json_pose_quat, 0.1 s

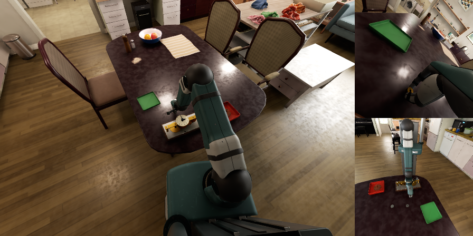R 618 143 16, 0 0 -100, 98 22 0, 4, tips 16 33 124, 16 60 126, 6 44 69. Base. Camera 10 168 863, 54 -4 -84, -8 -100 0
{"arm": {"position": [0.618, 0.143, 0.016], "rotation": [0.000, 0.624, 0.781, 0.001], "gripper": 0.004, "thumb": [0.016, 0.033, 0.124], "index": [0.016, 0.060, 0.126], "middle": [0.006, 0.044, 0.069]}, "base": [0.000, 0.000, 0.000]}

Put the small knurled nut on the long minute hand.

{"arm": {"position": [0.617, 0.142, 0.028], "gripper": 0.000, "thumb": [0.016, 0.044, 0.121], "index": [0.018, 0.049, 0.123], "middle": [0.006, 0.044, 0.066]}}
